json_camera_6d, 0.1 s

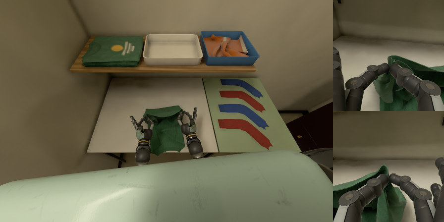R 109 16 744, -19 -81 56, 98 -17 10, 0, tips 0 -9 145, 23 78 145, 0 8 148, -23 77 145. L -131 52 730, -5 -76 65, 100 -5 3, 0, tips 0 11 143, 23 -84 143, 0 -6 146, -23 -86 142. Base. Head -6 59. Camera 1596, 0 -52 -86
{"right": {"position": [0.109, 0.016, 0.744], "rotation": [-0.013, -0.565, -0.825, 0.981, -0.167, 0.098], "gripper": 0.000, "thumb": [0.000, -0.009, 0.145], "index": [0.023, 0.078, 0.145], "middle": [0.000, 0.008, 0.148], "ring": [-0.023, 0.077, 0.145]}, "left": {"position": [-0.131, 0.052, 0.730], "rotation": [-0.008, -0.647, -0.763, 0.998, -0.047, 0.029], "gripper": 0.000, "thumb": [0.000, 0.011, 0.143], "index": [0.023, -0.084, 0.143], "middle": [0.000, -0.006, 0.146], "ring": [-0.023, -0.086, 0.142]}, "base": [0.000, 0.000, 0.000], "head": [-0.110, 1.026]}

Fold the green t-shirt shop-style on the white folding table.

{"right": {"position": [0.110, 0.035, 0.755], "rotation": [-0.013, -0.572, -0.820, 0.981, -0.166, 0.100], "gripper": 0.000, "thumb": [0.000, 0.023, 0.123], "index": [0.023, 0.078, 0.145], "middle": [0.000, -0.039, 0.108], "ring": [-0.023, 0.078, 0.145]}, "left": {"position": [-0.129, 0.071, 0.740], "rotation": [-0.009, -0.657, -0.754, 0.998, -0.050, 0.032], "gripper": 0.000, "thumb": [0.000, -0.020, 0.124], "index": [0.023, -0.089, 0.140], "middle": [0.000, 0.038, 0.110], "ring": [-0.023, -0.087, 0.141]}, "base": [0.000, 0.000, 0.000], "head": [-0.110, 1.026]}
